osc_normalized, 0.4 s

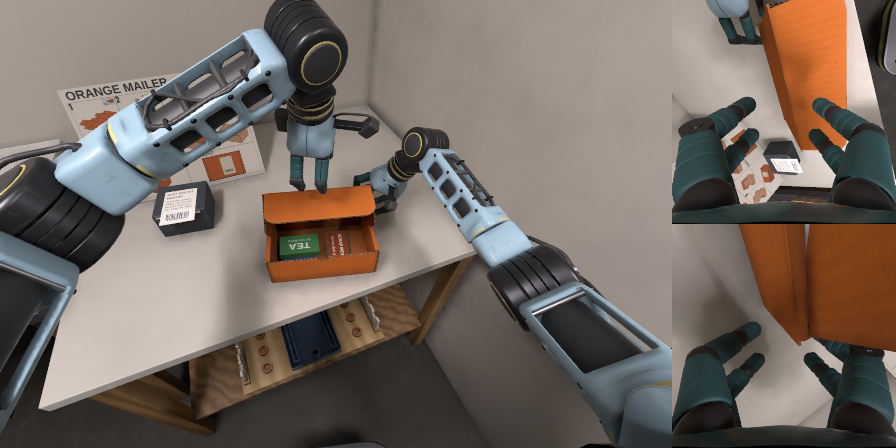R 651 -135 58, 24 42 -88, 13 88 46, 43, tips 18 -29 131, 19 29 131, -19 29 131, -19 -29 131. L 536 -12 260, 32 -1 -95, -92 22 -31, 54, tips 18 35 131, 19 -35 131, -19 -35 131, -19 35 131. Base. Head -6 48. Camera 133 -8 566, 66 -7 -75, -10 -100 0

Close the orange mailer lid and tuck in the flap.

[-0.001, -0.002, 0.001, 0.000, 0.000, 0.000, 0.23, 0.000, 0.000, 0.000, 0.000, 0.000, 0.000, 0.000, 0.000, 0.000, 0.000, 0.000, 0.000, 0.019, -0.112, -0.131, -0.028, 0.323, 0.238, 0.03, 0.000, 0.000, 0.000, 0.000, 0.000, 0.000, 0.000, 0.000, 0.000, 0.000, 0.000, 0.000, 0.000, 0.000, 0.000, 0.000, 0.000]
